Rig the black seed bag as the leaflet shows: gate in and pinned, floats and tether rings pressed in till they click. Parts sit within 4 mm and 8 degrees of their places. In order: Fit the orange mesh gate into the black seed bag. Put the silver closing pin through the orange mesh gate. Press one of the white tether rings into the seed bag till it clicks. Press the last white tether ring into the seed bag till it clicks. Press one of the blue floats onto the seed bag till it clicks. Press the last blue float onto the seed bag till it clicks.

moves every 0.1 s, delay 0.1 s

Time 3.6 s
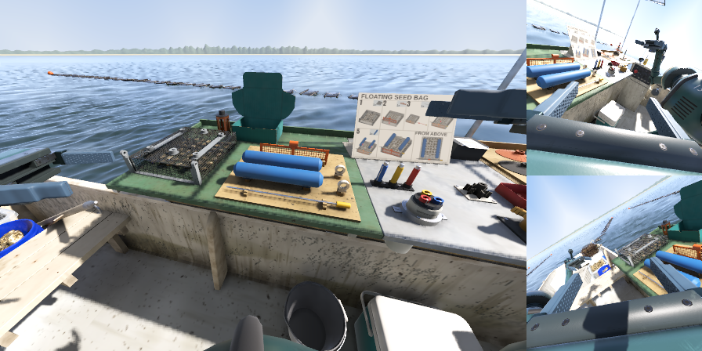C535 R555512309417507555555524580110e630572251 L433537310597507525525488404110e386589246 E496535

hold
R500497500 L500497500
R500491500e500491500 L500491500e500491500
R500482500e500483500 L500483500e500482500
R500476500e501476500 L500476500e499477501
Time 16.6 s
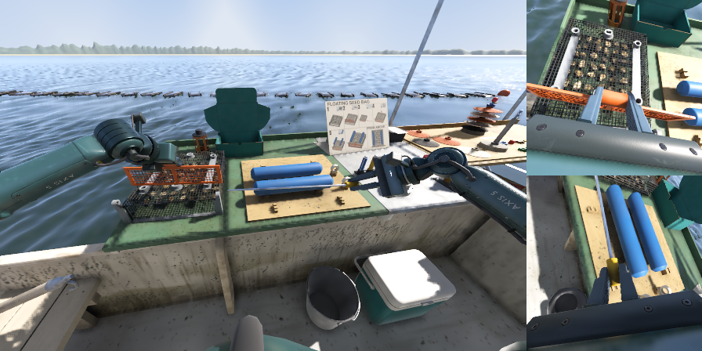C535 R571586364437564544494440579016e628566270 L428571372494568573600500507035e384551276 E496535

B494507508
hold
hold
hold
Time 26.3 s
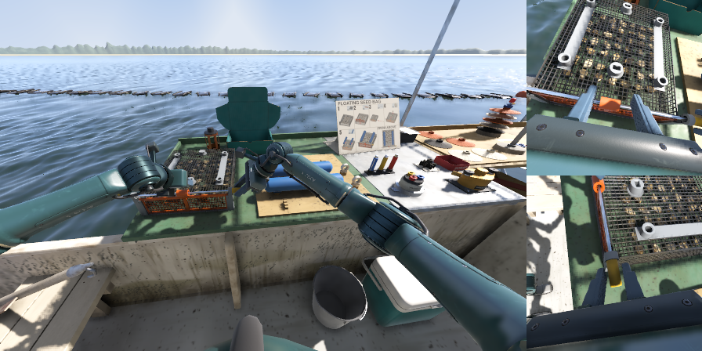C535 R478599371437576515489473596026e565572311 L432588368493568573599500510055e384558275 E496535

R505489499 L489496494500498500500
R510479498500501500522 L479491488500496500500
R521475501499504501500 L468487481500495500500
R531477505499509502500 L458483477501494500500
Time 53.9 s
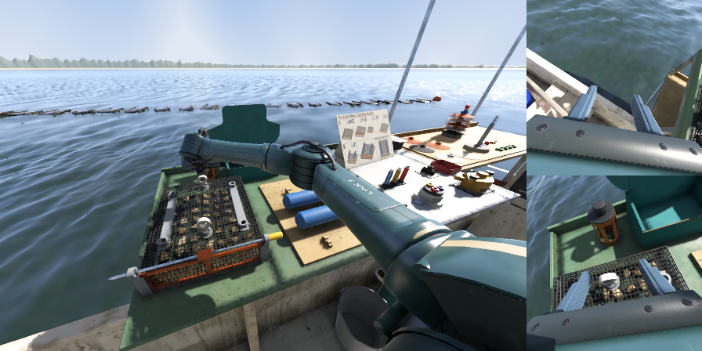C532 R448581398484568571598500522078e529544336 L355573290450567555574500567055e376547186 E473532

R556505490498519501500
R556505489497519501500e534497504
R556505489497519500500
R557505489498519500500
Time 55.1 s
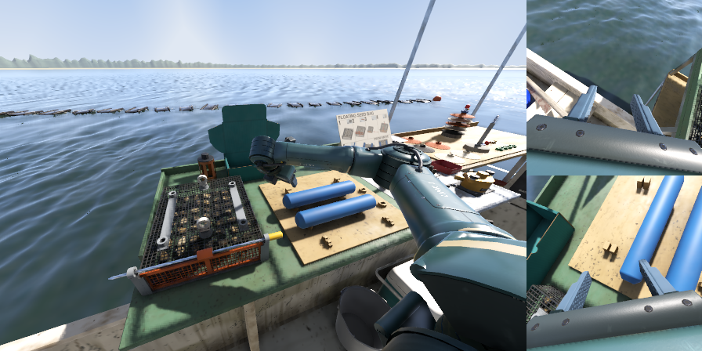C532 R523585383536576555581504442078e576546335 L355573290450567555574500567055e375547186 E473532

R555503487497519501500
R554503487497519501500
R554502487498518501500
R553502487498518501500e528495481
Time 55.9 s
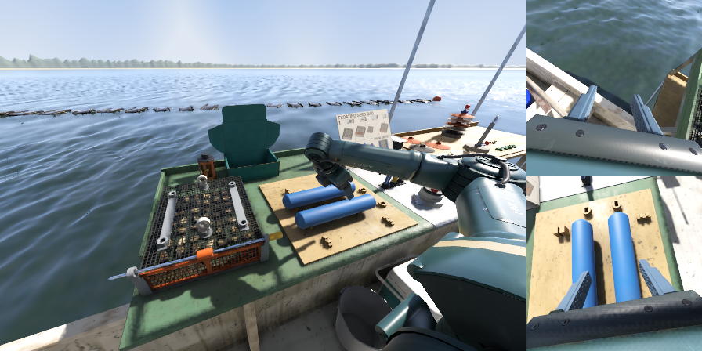C532 R569588373556580524539500408078e603545319 L355573290450567555574500567055e375547186 E473532

R508500498500503500500
R504500499
R501500500
hold
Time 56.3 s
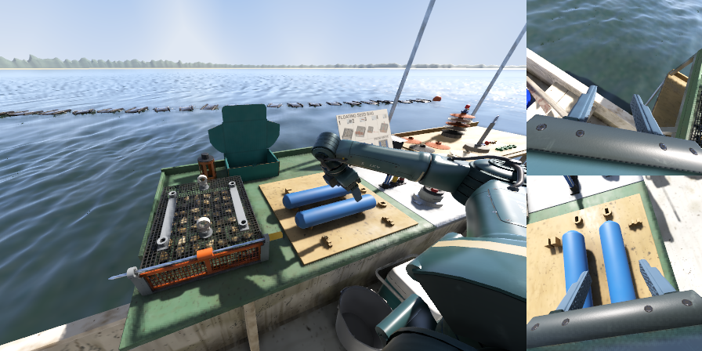C532 R573588372556580521534500406078e604545318 L355573290450567555574500567055e375547186 E473532

hold
R497508499
R494518498
R491527498
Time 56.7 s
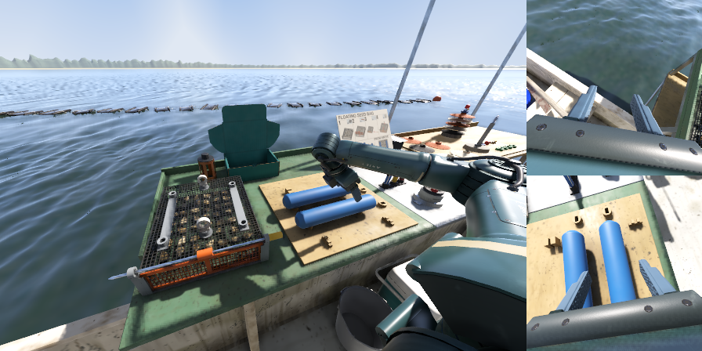C532 R572590372556580521534500406078e603546318 L355573290450567555574500567055e375547186 E473532

R490532497
R492530497
R495525498
R498519499
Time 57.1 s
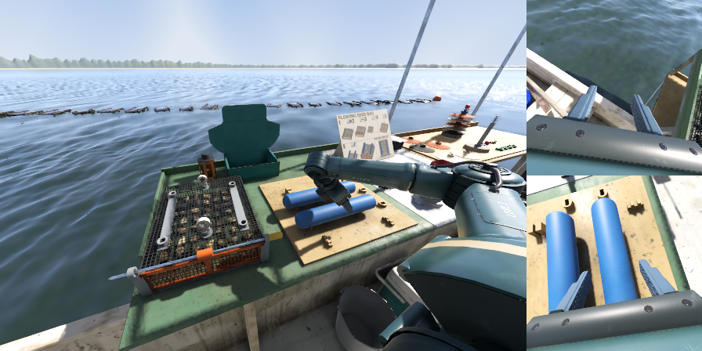C532 R569602370557580521534500406078e601549320 L355573290450567555574500567055e375547186 E473532

R499514500
R500509500
R500505500
R500502500
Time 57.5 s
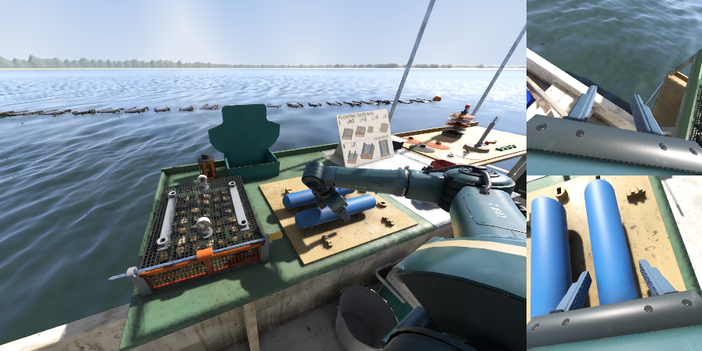C532 R568608370557580521535500406078e600550320 L355573290450567555574500567055e375547186 E473532

hold
R500500500500500500460
R500500500500500500460
R500500500500500500460
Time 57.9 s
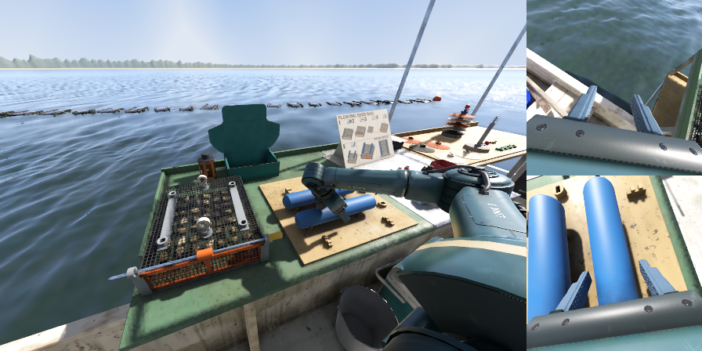C532 R568609370556580521535500406074e600551321 L355573290450567555574500567055e375547186 E473532

R500500500500500500460
R500500500500500500460
R500500500500500500490
R500500500500500500490
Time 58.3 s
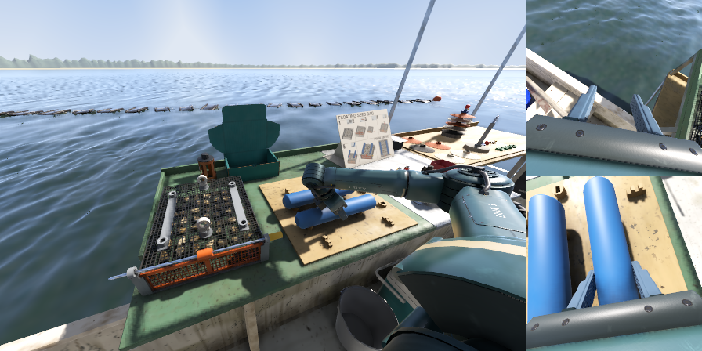C532 R568609370556580521535500406055e600551321 L355573290450567555574500567055e375547186 E473532

R500500500500500500490
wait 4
R500488500
R499475500
R493463500500499500500
R485456500500496500500
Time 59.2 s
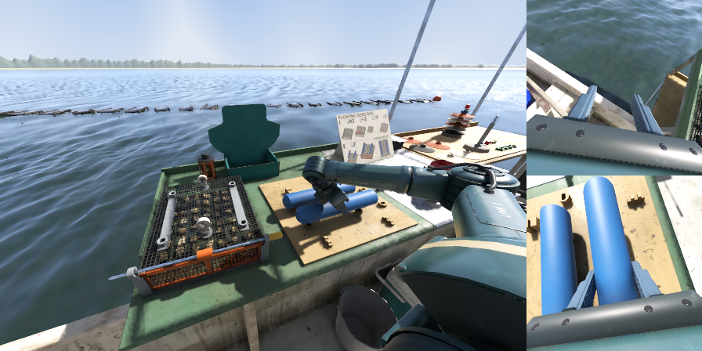C532 R567599370556580521535500406055e601549320 L355573290450567555574500567055e375547186 E473532

R474457501500491500500e489488510
R465463501500487499500e483483515
R457469501500486499500e478479517 Le499499500
R454474501500485500500e473477517
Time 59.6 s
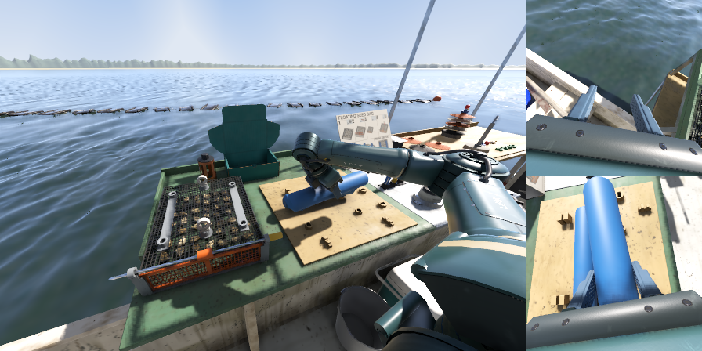C532 R552583370552580531551500414055e594542326 L355573290450567555574500567055e375546186 E473532

R452481501500484500500e473477515
R450488500500483500500e472474513
R448494500500482501500e469473511
R447497501499482501500e468473509
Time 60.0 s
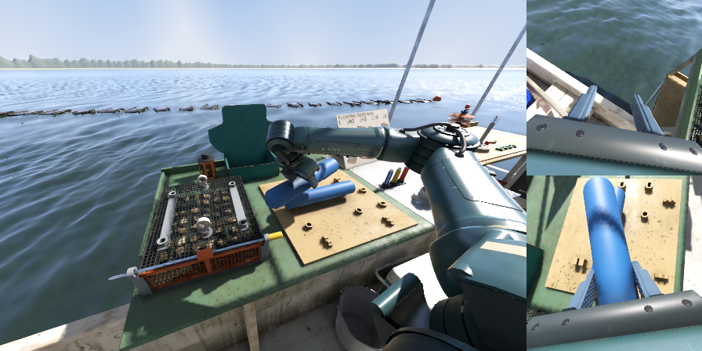C532 R530577370542580543571500430055e581530332 L355573290450567555574500567055e375546186 E473532

R447498501499483500500e465481509
R446498500500483500500e465491509
R446498500500482501500e466497508
R446498500500482501500e466497506
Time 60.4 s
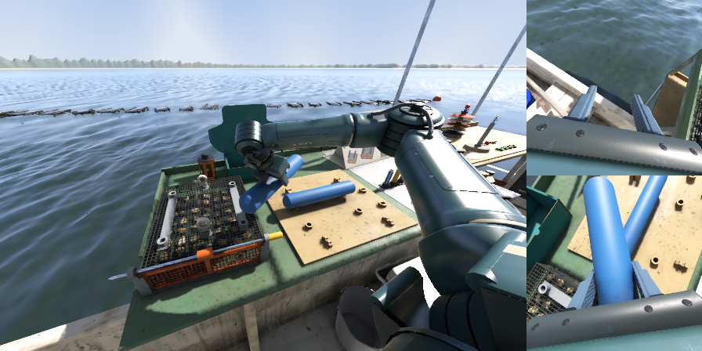C532 R506576370530580552587499451055e565525335 L355573290450567555574500567055e375546186 E473532

R446498500501482501500e466496504
R446498499501482501500
R446498499500482500500
R446498499500482500500
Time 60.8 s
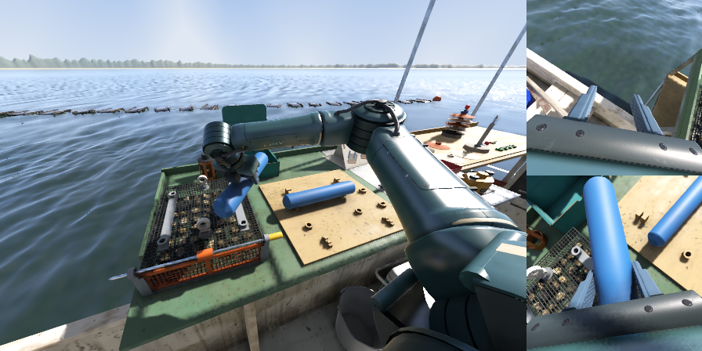C532 R482575370514580558597499477055e549524336 L355573290450567555574500567055e375546186 E473532

R446497499500482501500
R446498499500482501500
R446498499500482501500
R446499499500483501500
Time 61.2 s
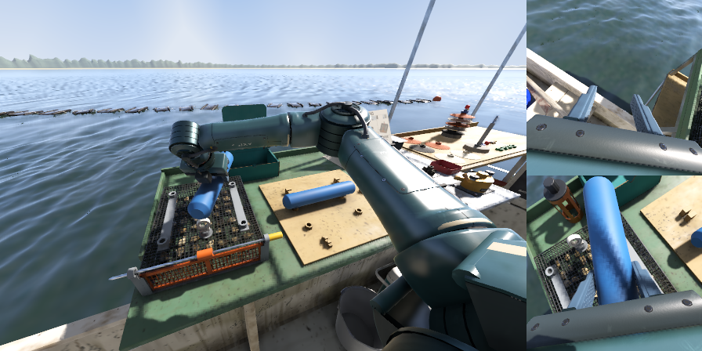C532 R458574369498580560600500504055e534525335 L355573290450567555574500567055e375546185 E473532

R449505498500483501500
R454510498501484501500
R465510499501488500500
R476508500500493500500
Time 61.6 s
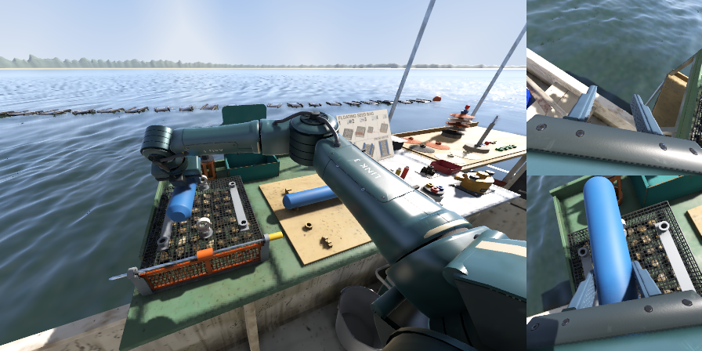C532 R440577368485580558597500525055e524528333 L355573290450567555574500567055e375546185 E473532

R487505500500496501500
R494503500500497501500
R498501500
hold
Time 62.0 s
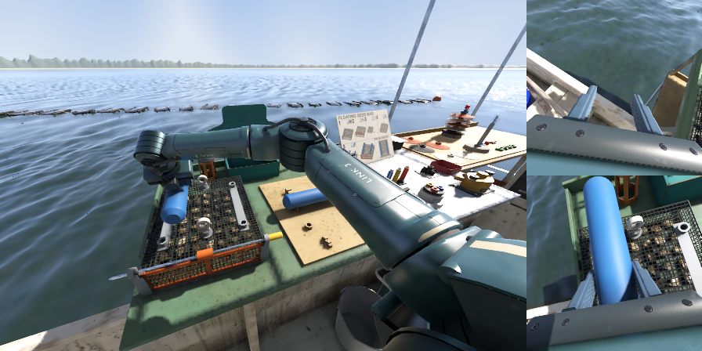C532 R434579368481580557595500531055e519531331 L355573290450567555574500567055e375546185 E473532

hold
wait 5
R495503495
R488507490
R483511485501500499500
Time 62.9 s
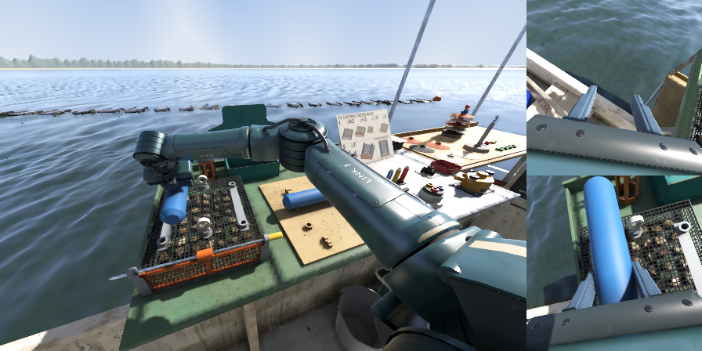C532 R433580367481580557595501531055e519531331 L355573290450567555574500567055e375546185 E473532

R482513484
R484513486
R487512490
R492512493
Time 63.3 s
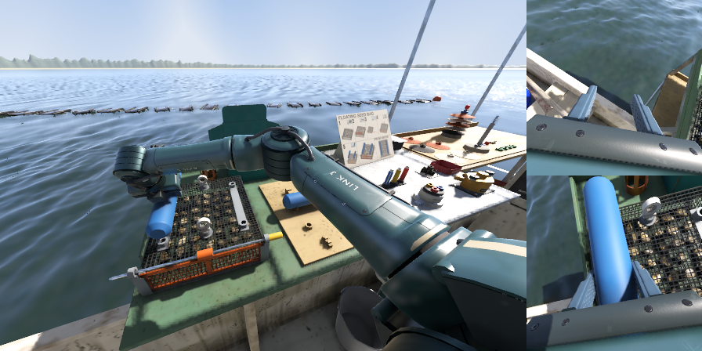C532 R425586360482580558595499531055e510535326 L355573290450567555574500567055e375546186 E473532

R497512497
R500511499
R500511500
R500510500
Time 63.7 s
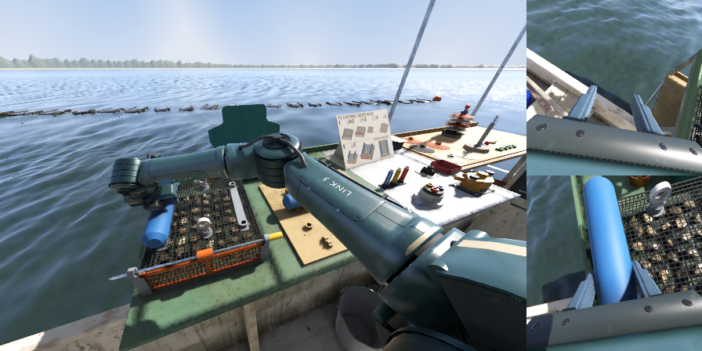C532 R424591359482580558595499531055e509537326 L355573290450567555574500567055e375546185 E473532

R501512501
R500511501
R501515501
R501521501
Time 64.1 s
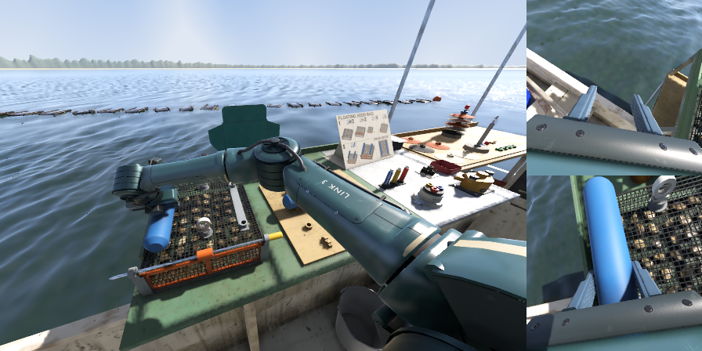C532 R423593359481579558595500531055e508539327 L355573290450567555574500567055e375546186 E473532

R501526501
R501528501
R501526501
R501518501
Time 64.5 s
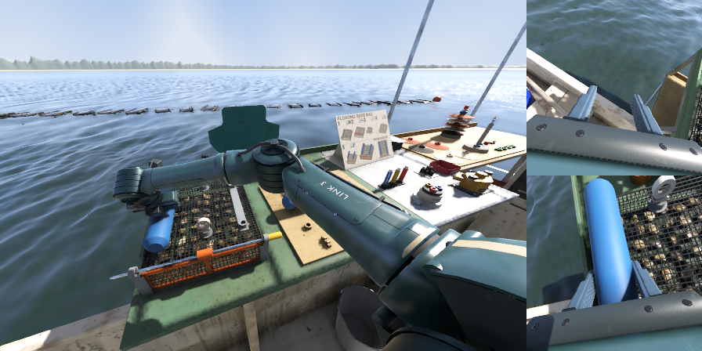C532 R423594359481578560595500531055e507539327 L355573290450567555574500567055e375546187 E473532

R501510501
R501502501
R501495501
R501493501
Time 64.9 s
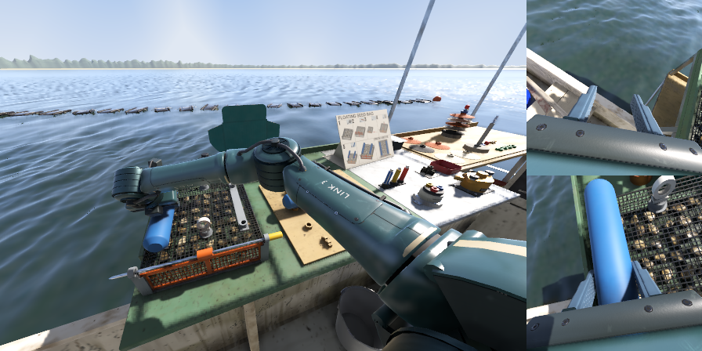C532 R424593358481578559595500531055e509538326 L355573290450567555574500567055e375546186 E473532

R501493501
hold
hold
hold
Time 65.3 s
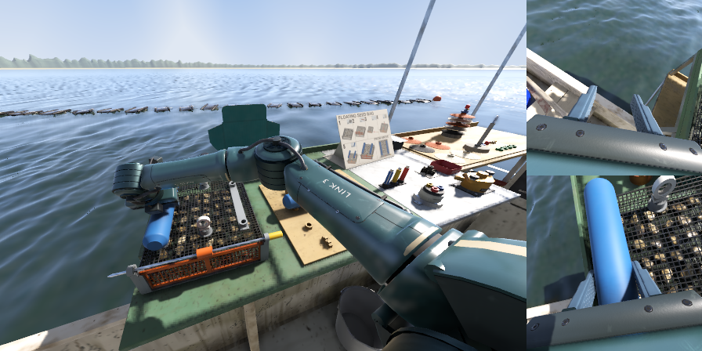C532 R424592359481579558595501531055e509538326 L355573290450567555574500567055e375546185 E473532

R501500499
R501504499499500498511
hold
hold
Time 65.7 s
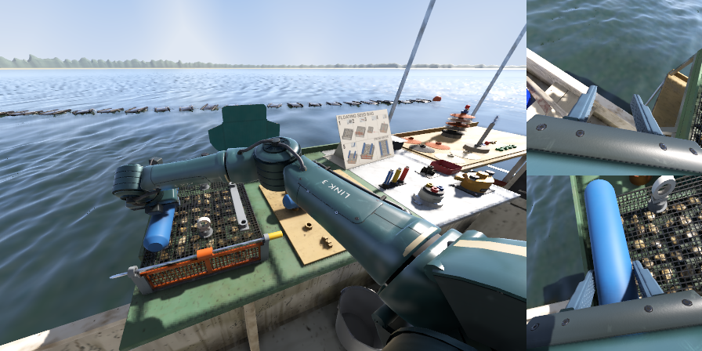C532 R424593359481579559595500531063e509538326 L355573290450567555574500567055e375546186 E473532

hold
R500500499500500500512
R500489499500500500500
R502477500
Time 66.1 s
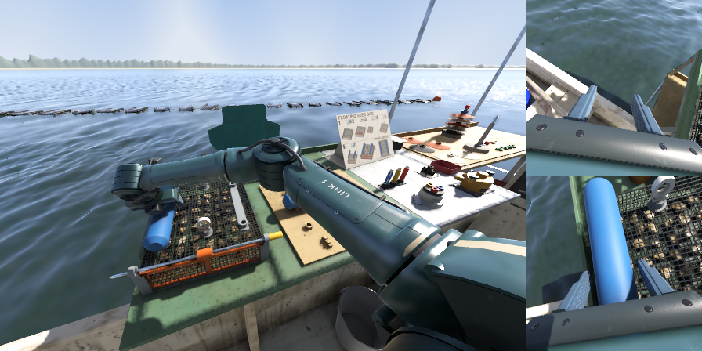C532 R424591359482579558595499531078e509537326 L355573290450567555574500567055e375546185 E473532

R508467503500502500500
R517466506500505500500
R532478511500510500500
R546494515500515499500
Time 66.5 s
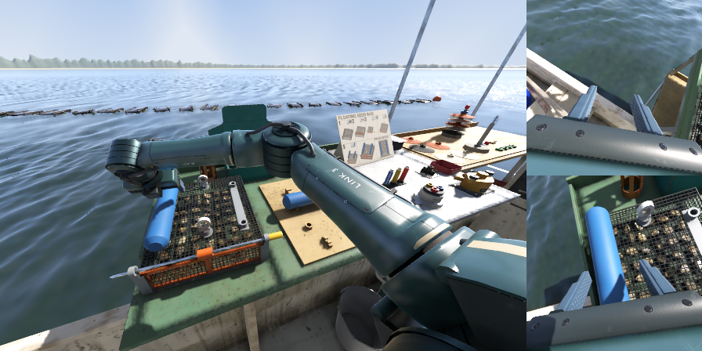C532 R432579361486579559597500523078e515530329 L355573290450567555574500567055e375546186 E473532

R552501517500517499500
R553502517500517500500
R554503517500517499500
R554503517500517499500e531496508
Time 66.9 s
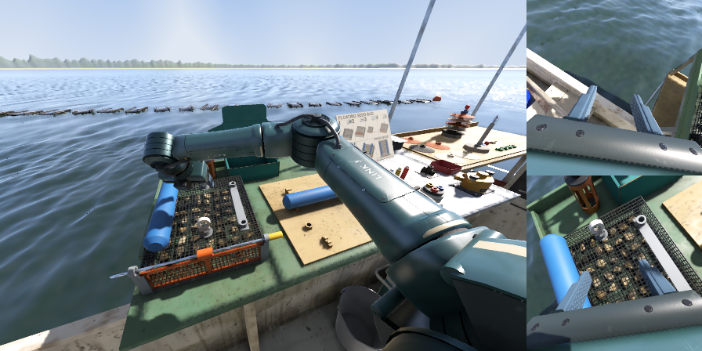C532 R455579369502579561600499497078e529529334 L355573290450567555574500567055e375546185 E473532

R553503516500518499500
R553502516500518499500
R552503516501517500500
R553503516501517500500
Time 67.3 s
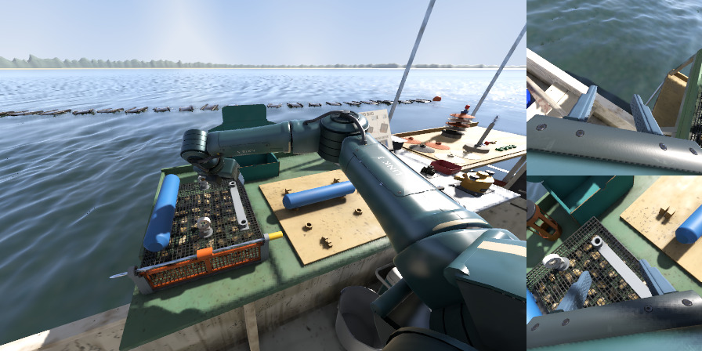C532 R476580376517579559596499474078e539529337 L355573290450567555574500567055e375546185 E473532

R553504516500517499500
R552505515500517499500
R552506515500517500500
R552506515500517500500e529501497
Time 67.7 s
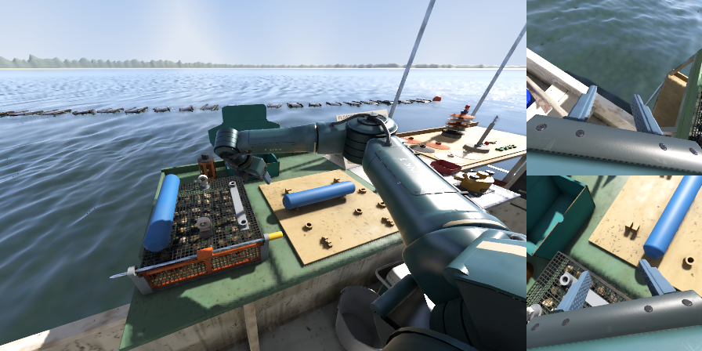C532 R502582384533579552585500447078e557531338 L355573290450567555574500567055e375546185 E473532

R552507515500517499500
R551507515500517499500
R552508514500517499500
R552508514501516500500
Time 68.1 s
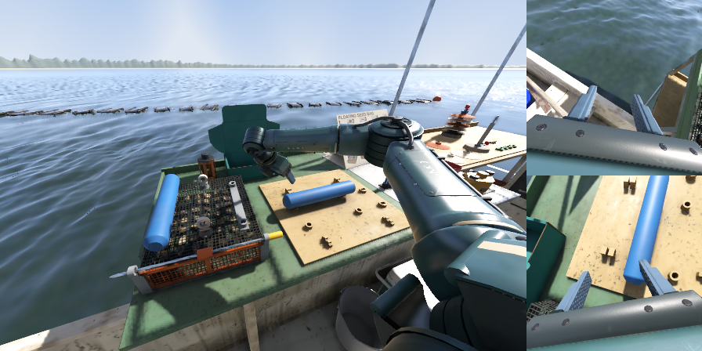C532 R525585390546578542568499427078e568532336 L355573290450567555574500567055e375546185 E473532

R551508515501516500500
R550508514500517500500
R549508514500517499500
R546507513501515499500e511502496
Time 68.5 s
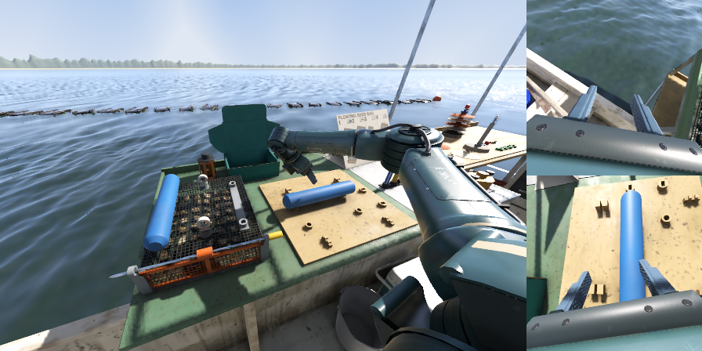C532 R545589396554578531550499413078e574535335 L355573290450567555574500567055e375546185 E473532

R536505510501511500500
R524503506500508500500
R514502504500505500500
R508501503500503500500
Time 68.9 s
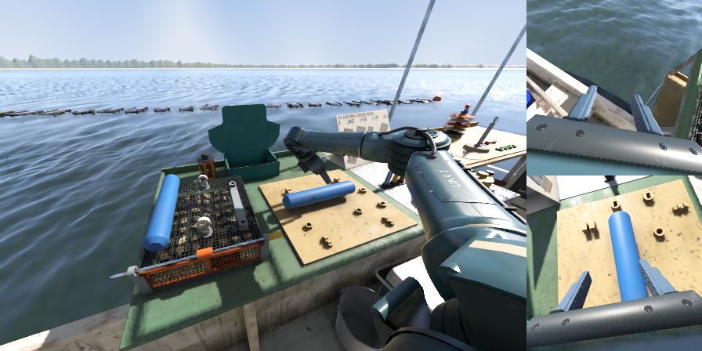C532 R559591400559578522536500407078e578536334 L355573290450567555574500567055e375546186 E473532

hold
hold
hold
hold
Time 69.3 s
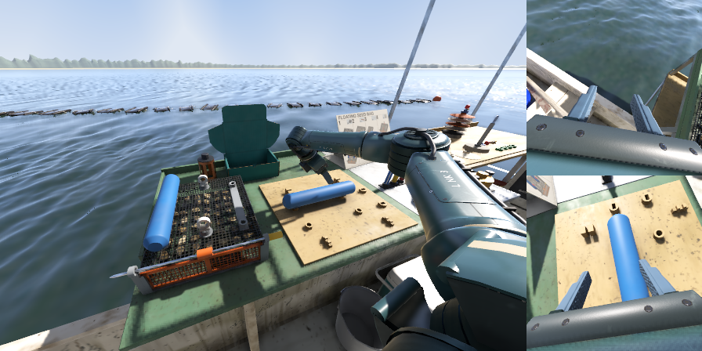C532 R561591401559578521534500406078e578537334 L355573290450567555574500567055e375546186 E473532

R499507493
R498514486
R498519484500499499500
R499521486
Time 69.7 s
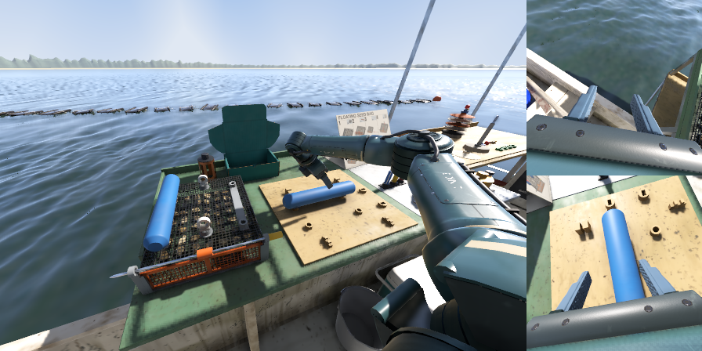C532 R560596396559577522535500406078e580538333 L355573290450567555574500567055e375546186 E473532

R499523492
R500523497
R500519499
R499514500
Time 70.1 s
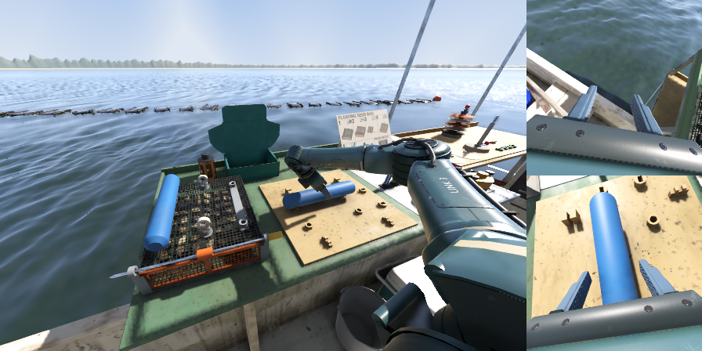C532 R560605394560577522535500406078e581541333 L355573290450567555574500567055e375546185 E473532

R499510500
R500506500
hold
hold
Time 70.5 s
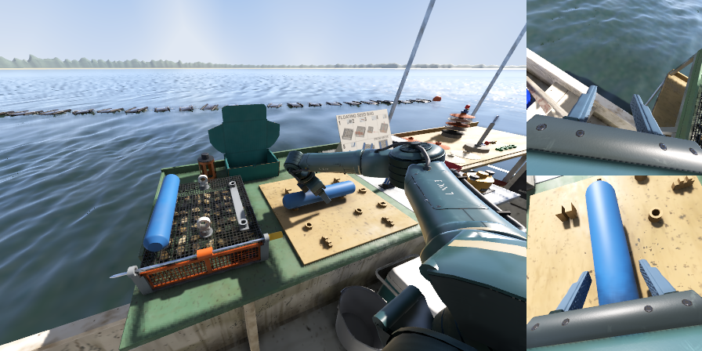C532 R560609394560577522535500406078e580543333 L355573290450567555574500567055e375546186 E473532

R500500500500500500460
R500500500500500500460
R500500500500500500460
R500500500500500500460
R500500500500500500460
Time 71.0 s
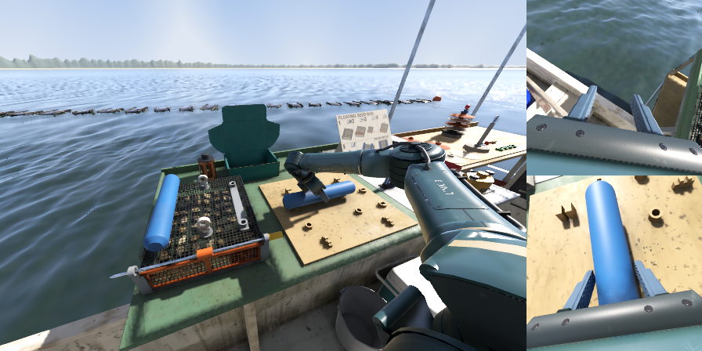C532 R560609394560577522535500406059e580543333 L355573290450567555574500567055e375546185 E473532

R500500500500500500490
R500500500500500500490
R500500500500500500490
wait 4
R500488500
R499474500
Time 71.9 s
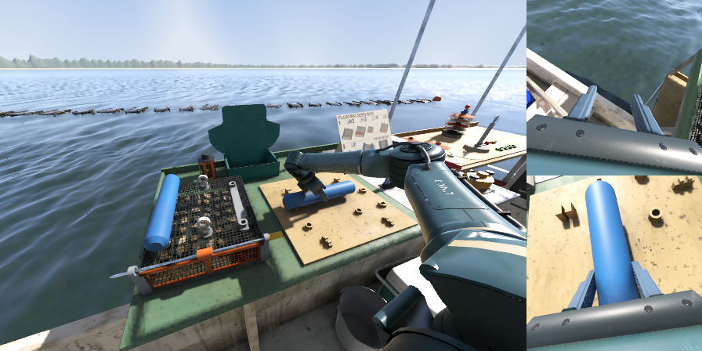C532 R560607394560577522535500406055e580542333 L355573290450567555574500567055e375546185 E473532

R494463499500498500500
R488459499500495500500e502483498
R482462499501489500500e500482499
R477469499500484500500
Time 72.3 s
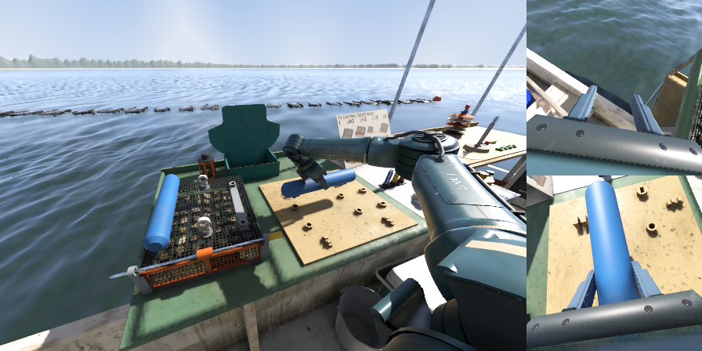C532 R555590393557577528543500410055e582535332 L355573290450567555574500567055e375546185 E473532

R474474499500482500500
R471477499500482500500
R469481498500482500500
R468485497500482500500
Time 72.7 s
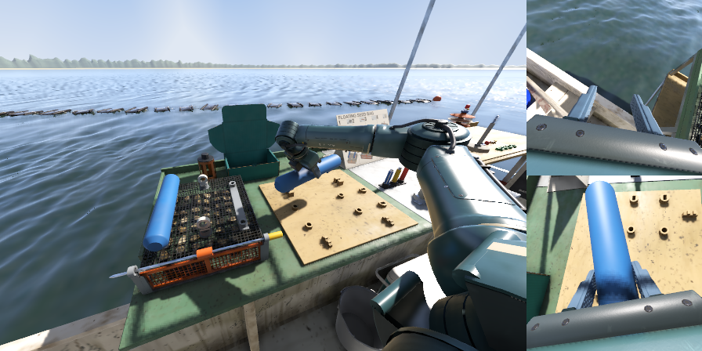C532 R544581393549577540564500423055e581532332 L355573290450567555574500567055e375546186 E473532

R470489498500481500500
R471493498500481500500
R471496498500482500500
R471498497500482500500
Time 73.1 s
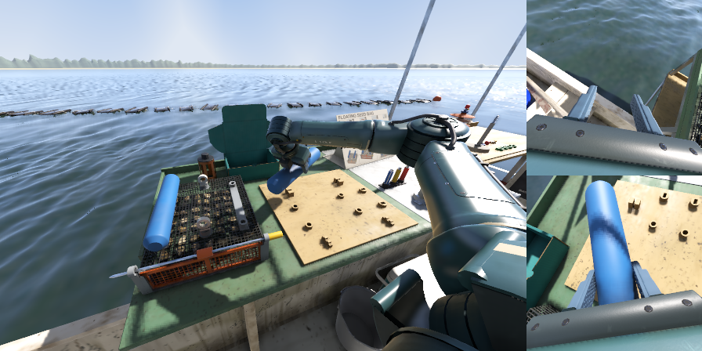C532 R531577392536577552583499444055e580530332 L355573290450567555574500567055e375546186 E473532

R471500497500482501500
R470501497500482501500e496497501
R470501497500482500500e493496502
R469501496500482500500
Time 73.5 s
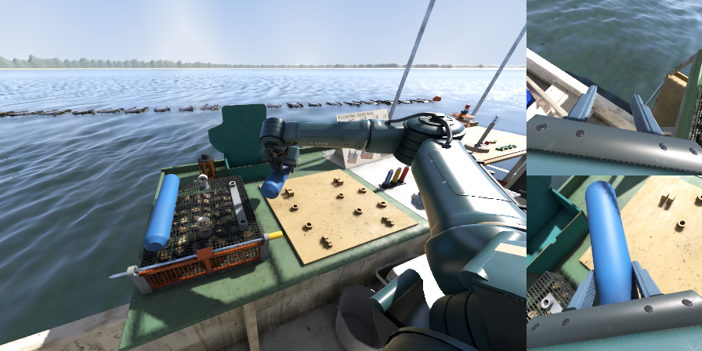C532 R516577390518577561596499473055e577529333 L355573290450567555574500567055e375546186 E473532

R470501496500482501500
R470501496500481501500
R469501496500481500500
R469501496500482500500
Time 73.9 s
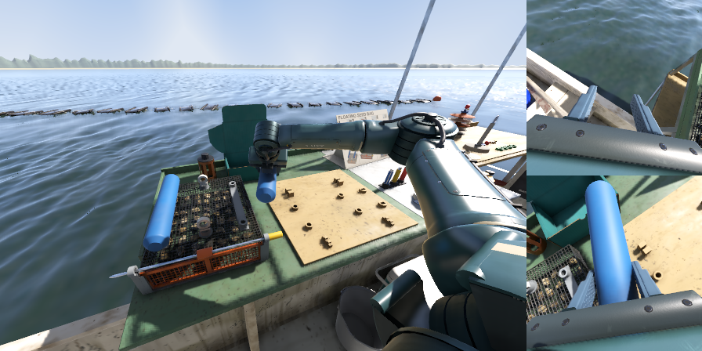C532 R502577388500578563600500501055e575530334 L355573290450567555574500567055e375546186 E473532

R471500496500483500500
R472500495500483500500
R477500496500486501500e495498501
R484500497500491501500
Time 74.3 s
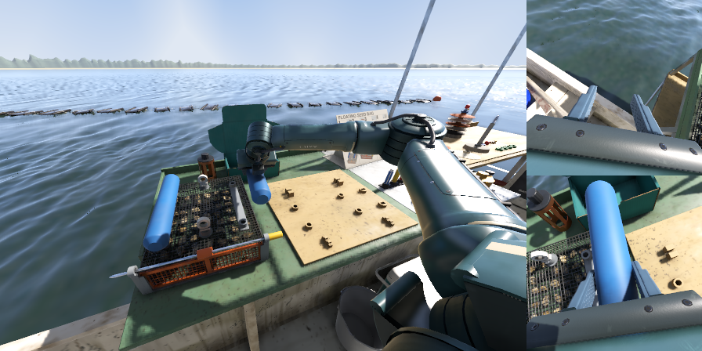C532 R491578386486578561597499524055e572530335 L355573290450567555574500567055e375546185 E473532

R491500498500494500500
R495500499
R498500500500499500500
hold
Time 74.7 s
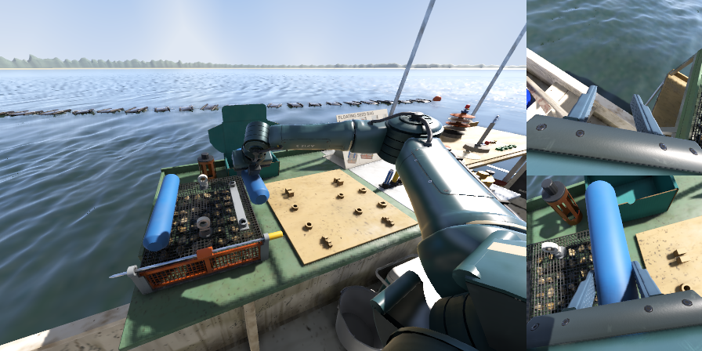C532 R487578386481578560595500531055e571529335 L355573290450567555574500567055e375546185 E473532

hold
R495504495
R489509489501500500500
R485513484
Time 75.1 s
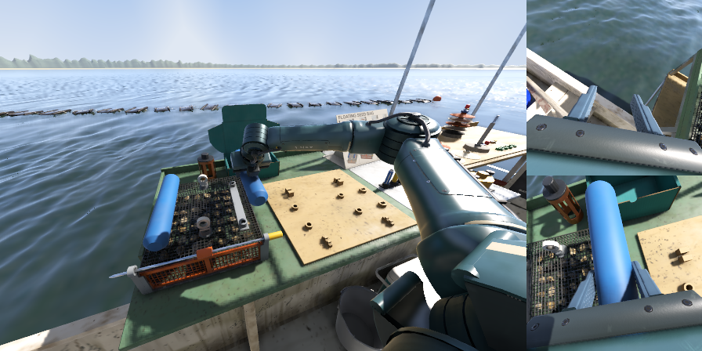C532 R486579384481578560595500531055e570530335 L355573290450567555574500567055e375546186 E473532

R483514483
R486514485
R489514488
R493513493
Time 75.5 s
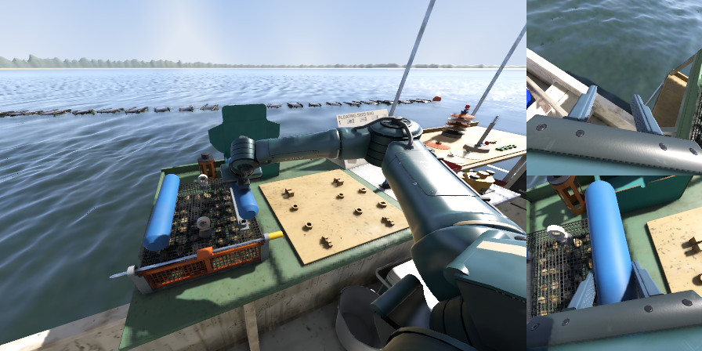C532 R479586377481577560595499531055e563532337 L355573290450567555574500567055e375546186 E473532

R497512497
R499512499501501500500
R500511500
R500511500500500500500e500500500
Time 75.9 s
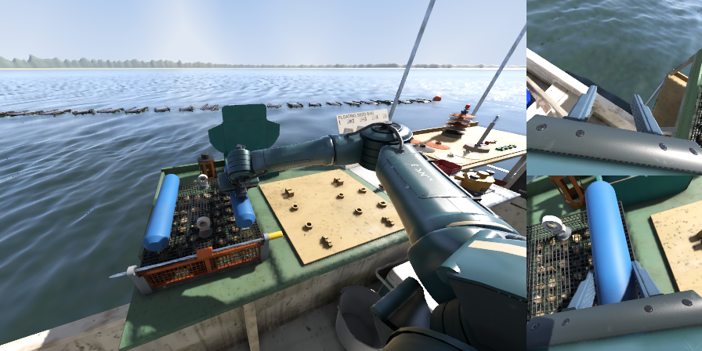C532 R478591376481577561595499530055e562534338 L355573290450567555574500567055e375546186 E473532

R502513500e500501500
R502511500
R502515500
R502522500
